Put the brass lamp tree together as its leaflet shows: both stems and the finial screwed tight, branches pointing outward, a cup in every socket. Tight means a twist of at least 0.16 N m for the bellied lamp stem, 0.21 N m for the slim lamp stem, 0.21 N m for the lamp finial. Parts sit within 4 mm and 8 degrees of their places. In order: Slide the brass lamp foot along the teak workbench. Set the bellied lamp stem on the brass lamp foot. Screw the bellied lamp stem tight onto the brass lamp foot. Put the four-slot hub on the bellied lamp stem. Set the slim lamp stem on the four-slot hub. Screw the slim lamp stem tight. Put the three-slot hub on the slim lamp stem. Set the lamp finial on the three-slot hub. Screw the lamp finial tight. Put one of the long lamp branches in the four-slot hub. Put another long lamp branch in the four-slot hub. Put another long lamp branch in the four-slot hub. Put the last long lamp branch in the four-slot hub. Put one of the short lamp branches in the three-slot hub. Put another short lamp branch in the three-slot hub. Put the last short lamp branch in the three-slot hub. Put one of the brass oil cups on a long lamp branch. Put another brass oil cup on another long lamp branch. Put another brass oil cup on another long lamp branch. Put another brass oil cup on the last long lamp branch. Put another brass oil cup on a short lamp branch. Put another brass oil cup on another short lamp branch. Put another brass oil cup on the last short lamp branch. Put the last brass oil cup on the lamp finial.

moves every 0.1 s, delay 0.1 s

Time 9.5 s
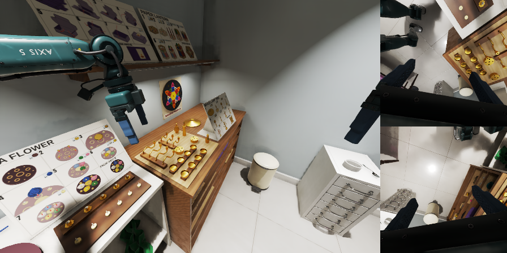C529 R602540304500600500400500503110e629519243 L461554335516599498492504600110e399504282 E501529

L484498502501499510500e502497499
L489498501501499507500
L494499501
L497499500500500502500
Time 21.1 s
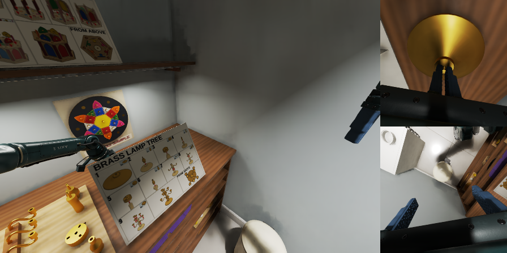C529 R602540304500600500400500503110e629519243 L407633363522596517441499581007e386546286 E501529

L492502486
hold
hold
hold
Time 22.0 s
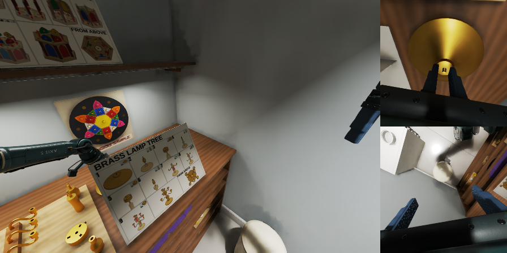C529 R602540304500600500400500503110e629519243 L405633358521596516441500581025e383545283 E501529

L499483500500502501500
L489477493500508504500
L478475485500516507528
L465477477499525510500
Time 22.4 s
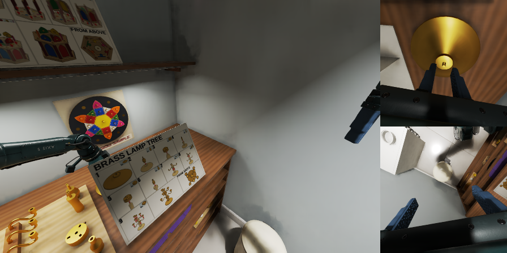C529 R602540304500600500400500503110e629519243 L403627357520597514445499584030e382543282 E501529

L455479471499533512500
L450482467497536512500
L450482467496536512500
L459486474496530509500
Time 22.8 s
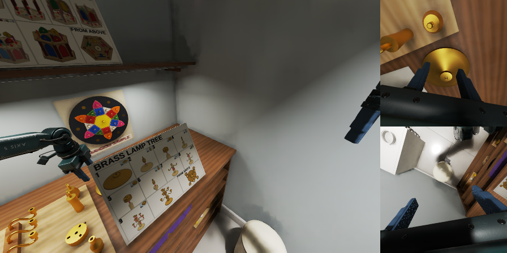C529 R602540304500600500400500503110e629519243 L383617344507600505493496600058e374539269 E501529

L472490482496522506500
L486495490497511503500
L495498497
L499500500500500501500
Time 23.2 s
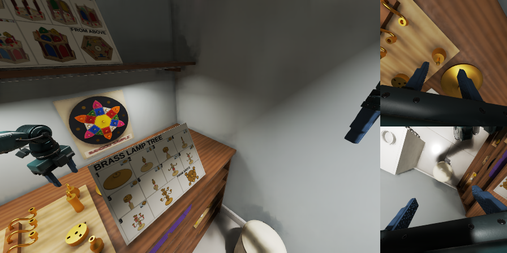C529 R602540304500600500400500503110e629519243 L373613338501600500519500598058e373539265 E501529

hold
L500500500500500500500
hold
hold
L501513495
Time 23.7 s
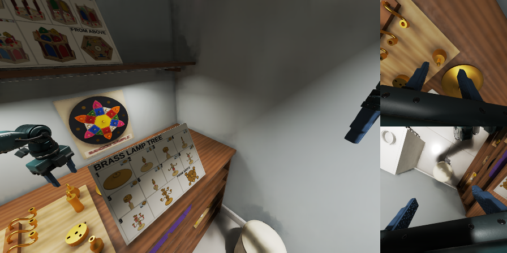C529 R602540304500600500400500503110e629519243 L373613338500600500519500598058e373539265 E501529

L501526491
L500535492e498514499
L499536497500500501500
L499536499
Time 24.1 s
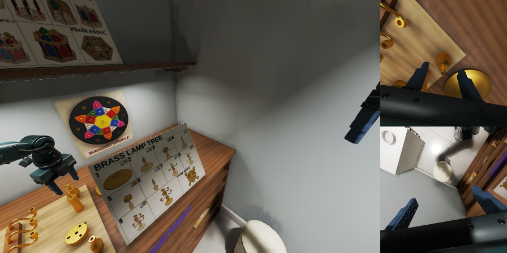C529 R602541304500600500400500503110e630519243 L373626335500600499519501598058e372544265 E501529

L500533501
L500525500
L500517500
L500508500
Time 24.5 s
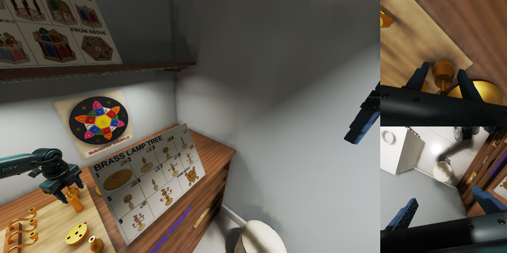C529 R602541304500600500400500503110e629519243 L373637335499600499519501598058e374547268 E501529

hold
hold
hold
L500500500500500500460
L500500500500500500460
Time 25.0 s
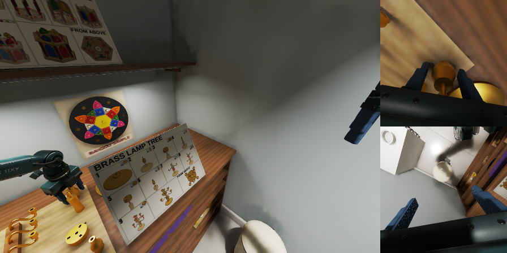C529 R602541304500600500400500503110e629519243 L373638335499600500519501598058e374548269 E501529

L500500500500500500460
L500500500500500500460
L500500500500500500490
L500500500500500500490
L500499500500500500490
L500495500
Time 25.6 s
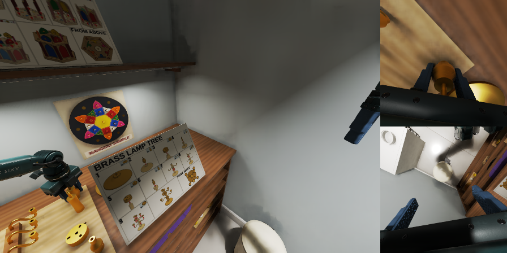C529 R602541304500600500400500503110e629519243 L373638335499600500519501598041e374548269 E501529

L500490501
L504481504500496500500
L510474508500490500500
L522467517501478500500
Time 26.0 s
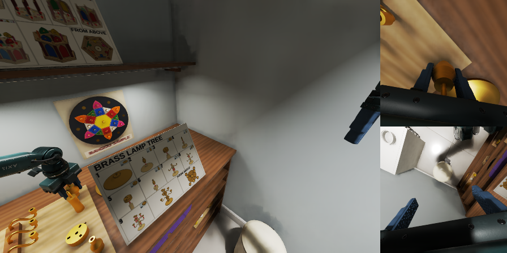C529 R602541304500600500400500503110e630519243 L375632336499600499513501599041e374546268 E501529

L533464526500467499500
L540469533500459499500e517486528
L544478535500455500500e523489536
L545492537500452500500e529494540
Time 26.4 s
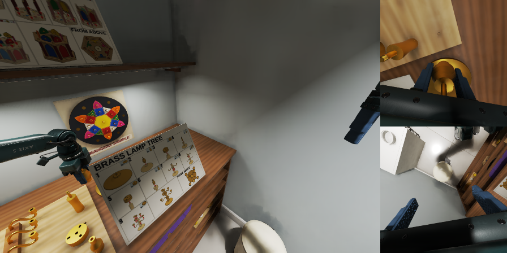C529 R602541304500600500400500503110e629519243 L388621347500600500467500594041e377542275 E501529

L545503536501453500500e532499539
L538510530501461500500
L528509522501471500500
L514505512501484499500
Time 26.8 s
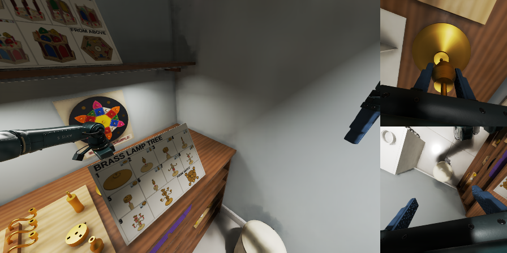C529 R602541304500600500400500503110e629519243 L406623361499600500417499556041e392542292 E501529

L504500504500494499500
hold
L500498499500500500500
hold
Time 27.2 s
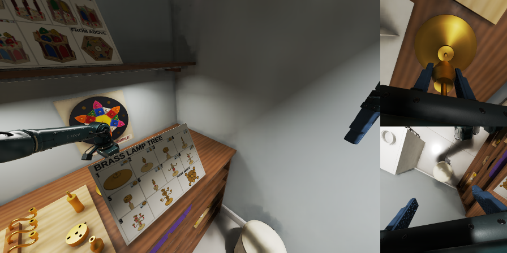C529 R602541304500600500400500503110e630519243 L407624362500600500414500551041e394542293 E501529

hold
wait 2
L498499497
L496500494
L494502492
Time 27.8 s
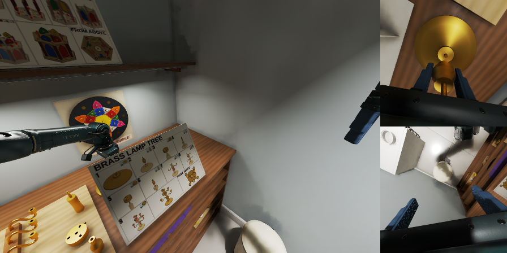C529 R602541304500600500400500503110e629519243 L406624361500600500414500551041e393542293 E501529

L495503491
L495503493
L498503496
L499503498499500500500
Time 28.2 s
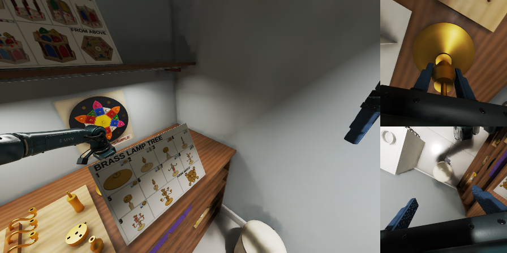C529 R602541304500600500400500503110e630519243 L404626358500600500414500551041e390543290 E501529

L500503499
L500503500
L500504500
L500504500
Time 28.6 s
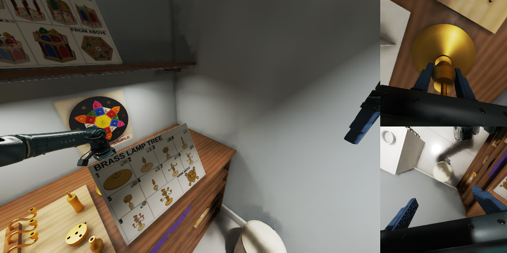C529 R602541304500600500400500503110e630519243 L404628358500600499414500551041e391544291 E501529

L500504500
L500502500
hold
hold
L499500500501524500500
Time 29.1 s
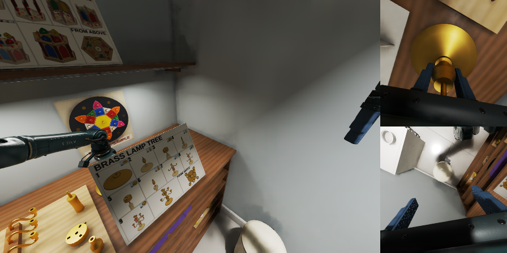C529 R602541304500600500400500503110e629519243 L404629358500600499414500551041e391544291 E501529

L499500501501549501500
L499500501501560501500
L499500501501561501500
L499500501501561501500
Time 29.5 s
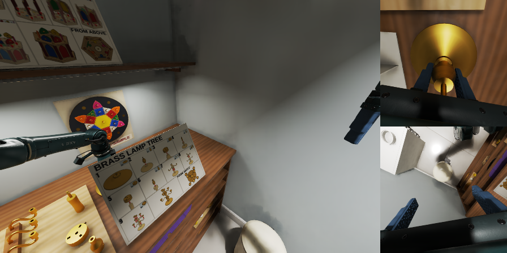C529 R602541304500600500400500503110e629520243 L404630358500600499453501589041e390546290 E501529

L499500501501561501500e499500500
L499500501502562501500
L499500502502561501500
L499500502502561500500
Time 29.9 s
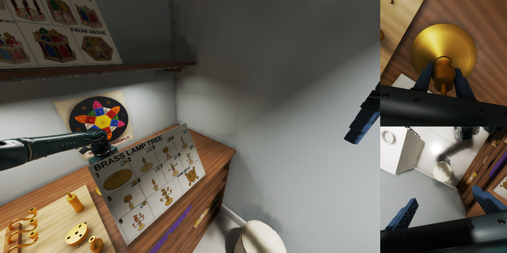C529 R602541304500600500400500503110e629519243 L404629358500600499539501592041e390546290 E501529

L499500502502561500500
L500500502502561500500
L500500502501561500500e499501499
L500500502501562500500
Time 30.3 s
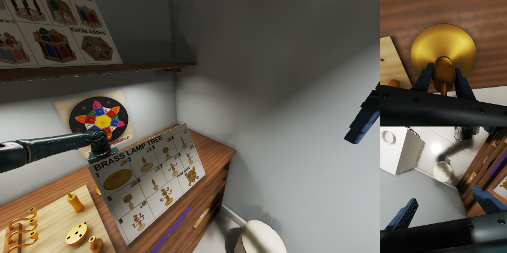C529 R602540304500600500400500503110e629520243 L404629358499600500598501518041e389548290 E501529

L500500502501561500500
L500500502501561500500
L500500502501561500500e500501500
L501500502501561500500
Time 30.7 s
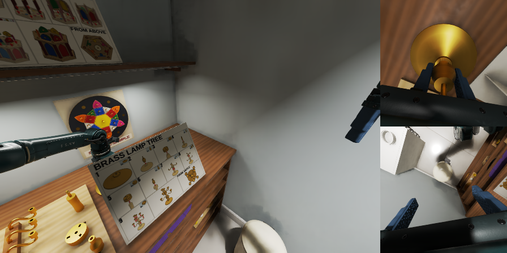C529 R602540304500600500400500503110e629519243 L404629358500600500577500436041e389548289 E501529

L501500502501561500500
L501500501501561500500
L501500501501562500500
L501500501501561500500e500500500
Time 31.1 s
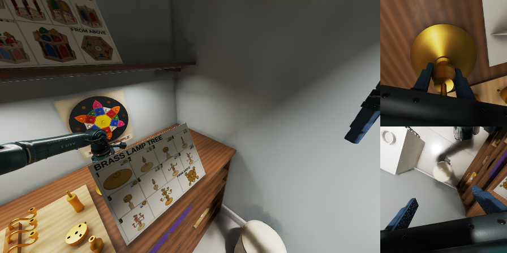C529 R602540304500600500400500503110e629519243 L404629358500600499511499401041e389549289 E501529

L501500501501561500500
L501500501501561500500
L500500501501561500500
L500500501501562500500
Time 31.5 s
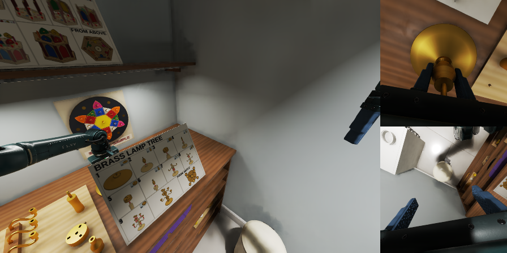C529 R602541304500600500400500503110e629520243 L404630358500600499431499428041e389550289 E501529

L500500501501557500500
L500500500501537500500e499499500
hold
hold
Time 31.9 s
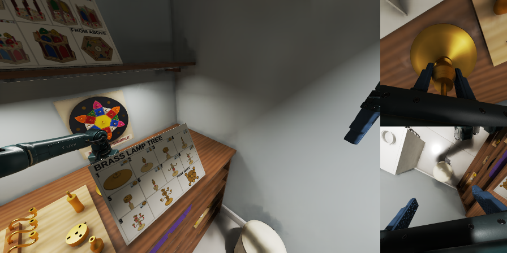C529 R602541304500600500400500503110e629519243 L404630358499600499400499495041e389551289 E501529

hold
L500501500500500500510
hold
hold
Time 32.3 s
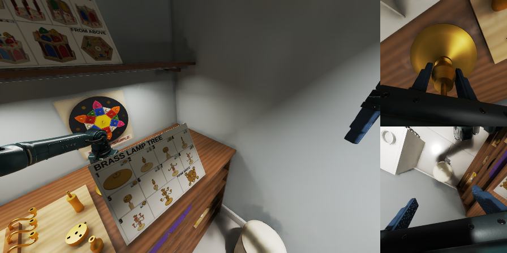C529 R602540304500600500400500503110e629519243 L404630358499600499400499497049e389550289 E501529

L500501500
L500501500500487500500
L500500500500464499500
L500500500500447499500
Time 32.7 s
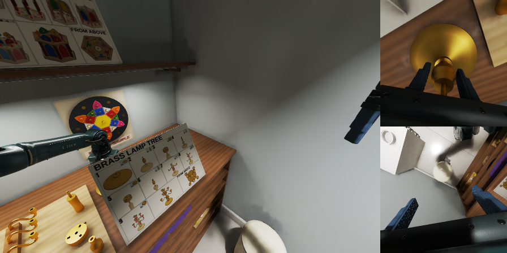C529 R602540304500600500400500503110e629519243 L404630358500600499403500475051e389550289 E501529

L500500500500440500500
L500500500500440500500e500496500
L501500500500440499500
L501500501500439499500
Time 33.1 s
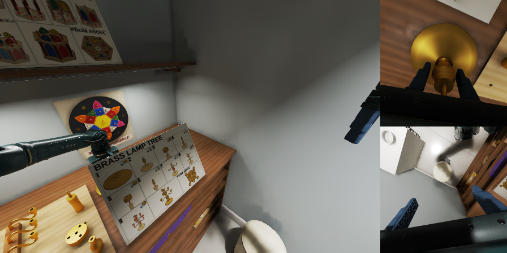C529 R602540304500600500400500503110e629519243 L404630358500600500447500415051e389550289 E501529

L500500501499440499500
L500500501500440500500
L500500500500439500500e500497501
L499499500500440500500
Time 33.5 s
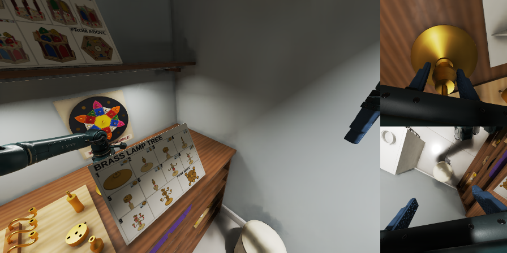C529 R602540304500600500400500503110e629519243 L405630358500600500531500405051e389550289 E501529

L500499500500440499500
L500500500500440499500
L500500500500439499500e500496500
L500500500499440500500
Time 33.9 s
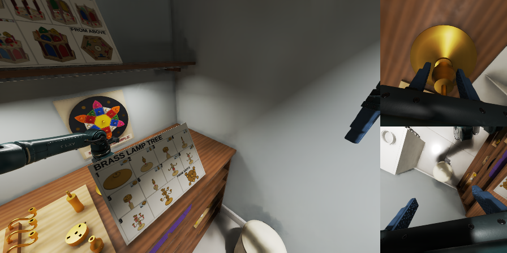C529 R602540304500600500400500503110e629519243 L404630358500600501593500463051e389548289 E501529

L500500500499440500500
L500501500500439500500
L499500500500440500500
L499500499500440499500e500495501
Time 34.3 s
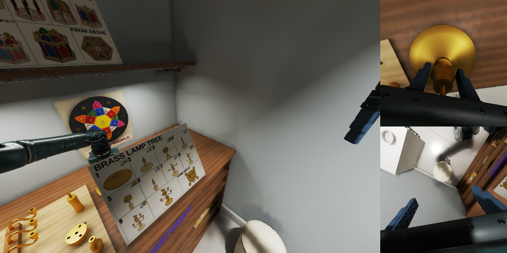C529 R602541304500600500400500503110e629519243 L404630359500600501588500547051e390548290 E501529

L500500500500440499500
L500500500500440499500
L500500500499440500500
L500500499499440500500
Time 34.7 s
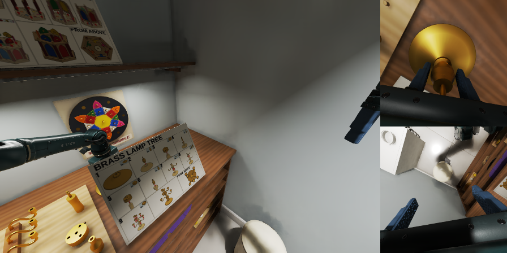C529 R602540304500600500400500503110e629519243 L404630358500600501521499598051e390546290 E501529

L500500500500440500500
L500500500500440499500
Re500500500 L500500499500439499500e502495502
L500500499500452499500
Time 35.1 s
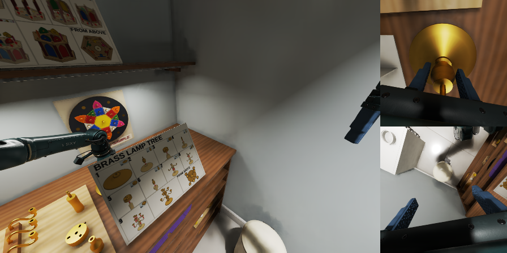C529 R602540304500600500400500503110e629519243 L404630358500600500439500579051e390546290 E501529

L501499500500476500500
L500500500499494500460
L500500500500500500460
L500500500500500500460
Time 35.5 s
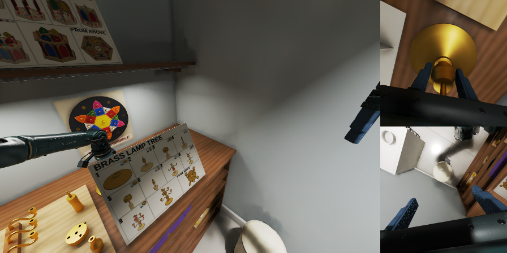C529 R602540304500600500400500503110e629519243 L404630358500600499417500556043e391544291 E501529

L499500501500500500490
L500500501500513500490
L499500501500537500490
L499500501500554501500
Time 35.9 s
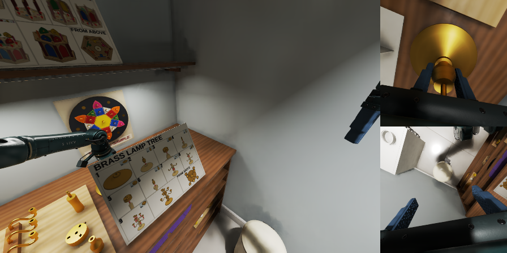C529 R602540304500600500400500503110e629519243 L404630358500600499425500566041e391544291 E501529

L499500501501560501500
L499500501501561501500
L499500501501560501500
L499500501501560501500
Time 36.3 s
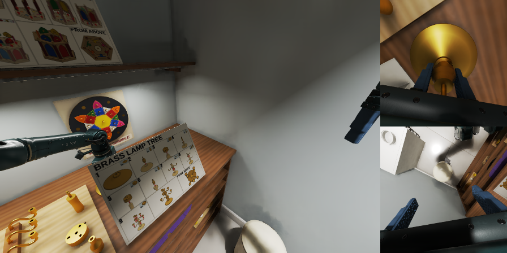C529 R602540304500600500400500503110e629519243 L404630358500600499501501600041e390546290 E501529

L499500502501561500500e499499498
L499500502501561500500
L500500502502560500500
L500500502502561500500
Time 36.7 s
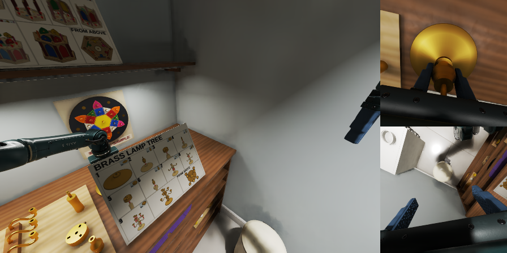C529 R602540304500600500400500503110e629519243 L404630358500600499577501563041e390547290 E501529

L500500502501560500500
L500500502501561500500
L500500502501561500500
L500500502501561500500e500499500
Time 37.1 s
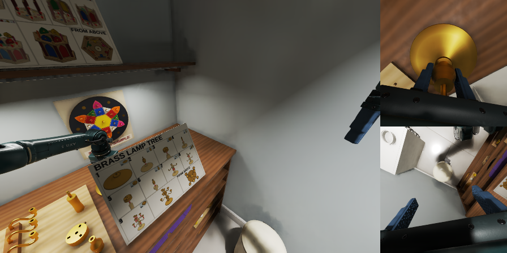C529 R602540304500600500400500503110e629519243 L404630358500600500598500482041e389548290 E501529

L500500502501561500500
L500500502501561500500
L501500501501561500500
L501500501501561500500
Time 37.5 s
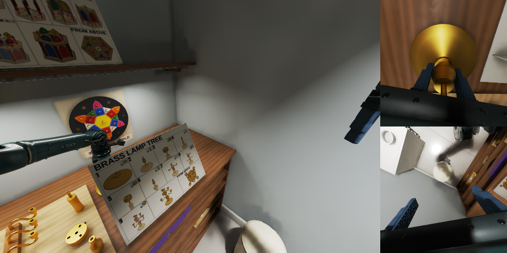C529 R602540304500600500400500503110e629519243 L404630358500600499549499413041e389549290 E501529

L501500501501561500500
L500500501501561500500
L500500501501560500500e500498500
L500500501501561500500
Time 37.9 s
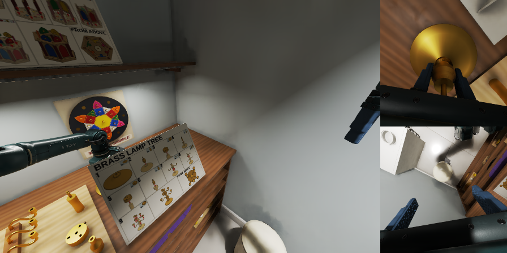C529 R602540304500600500400500503110e629519243 L404630358500600499464499407041e389550289 E501529

L500500501501561500500
L500500501501560500500
L500500501501561500500
L500500501501548500500
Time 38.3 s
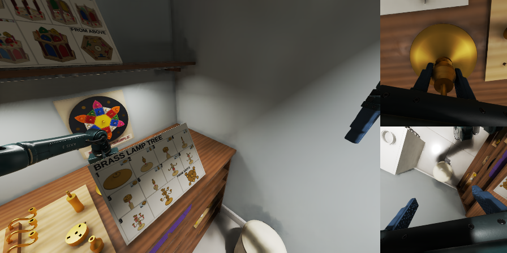C529 R602540304500600500400500503110e629519243 L404630358499600499402499479041e389550289 E501529

L500500501501524500500
hold
hold
hold
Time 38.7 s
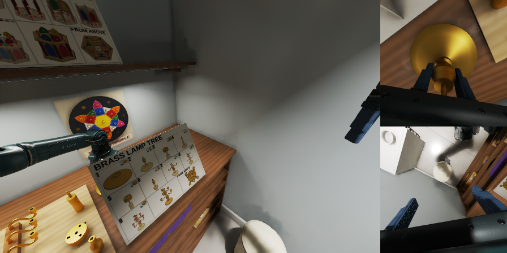C529 R602540304500600500400500503110e629519243 L404630358499600499400499500041e389550289 E501529

L500500500500500499510
hold
hold
hold
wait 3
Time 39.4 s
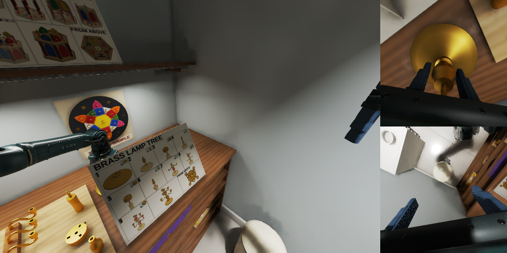C529 R602540304500600500400500503110e629519243 L404630358500600499400500500051e389550289 E501529

hold
L500500500500487500500
L500500500500464500500
L500500500500446500500e500497500
